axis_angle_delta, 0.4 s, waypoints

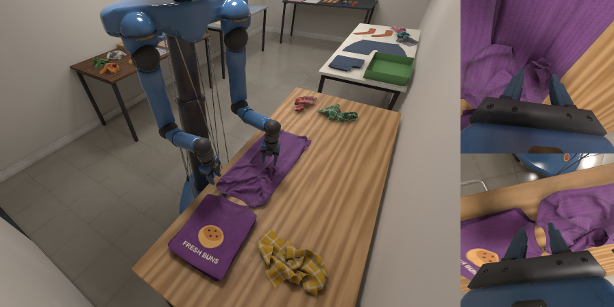R 412 -99 931, 1 16 -99, -48 87 14, 44. L 424 218 896, 1 0 -100, 72 69 1, 51. Base. Camera 1127 -357 1798, -66 32 -68, 47 88 -4

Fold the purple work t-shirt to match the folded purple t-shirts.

right position: 0.0 0.0 0.0
left position: 1.0 -0.2 -5.4; rotation: 0.02 1.00 0.07 0.6; gripper: 5.4
